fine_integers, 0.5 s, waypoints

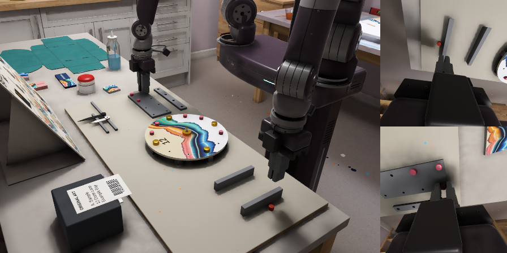R 349 -342 35, 1 0 -100, 0 -100 0, 16. L 365 317 94, 1 0 -100, 0 -100 0, 3. Base. Camera 862 685 562, -50 -70 -51, -83 56 3
34906,-34180,3532,31402,-71,129,1603,36474,31665,9446,-31377,-19,-171,256,0,0,0

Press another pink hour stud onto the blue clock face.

35019,-34014,4532,31459,-52,99,729,36473,31734,9453,-31388,-20,56,628,18,29,2
